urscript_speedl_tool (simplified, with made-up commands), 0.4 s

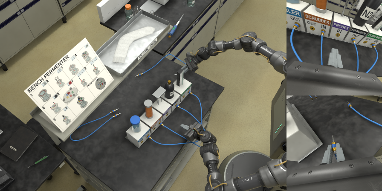R 167 1603 1272, -74 62 -26, -33 0 94, 13. L 142 1564 813, -60 48 64, 70 -7 71, 0. Base. Camera 1659, -6 83 56, 100 7 0

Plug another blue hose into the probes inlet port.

right: speedl(in_tool([0.007, -0.003, -0.012, 0.02, -0.02, -0.01]), a=5)
right: rq_move(255)
left: speedl(in_tool([0.008, -0.008, 0.008, -0.02, -0.01, 0.05]), a=5)
left: rq_move(255)
set_base([0.000, 0.000, 0.000])
